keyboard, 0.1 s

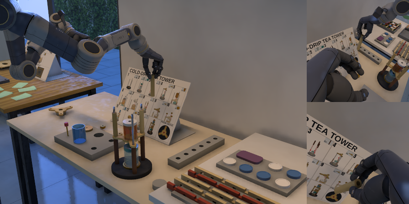R -14 462 1584, 1 100 0, 81 0 59, 8, tips 15 35 124, 24 58 125, 6 59 125, -10 43 56, -22 42 51. L -328 375 1674, 13 65 -75, -99 0 -16, 26, tips 14 -26 125, 23 -67 126, 6 -67 125, -10 -40 66, -21 -39 59. Base. Camera 772, -1 35 94, 100 2 0

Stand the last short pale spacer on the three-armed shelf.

R> d1 f1 x8 L> d2 f1 x1 B 1 0 0.0
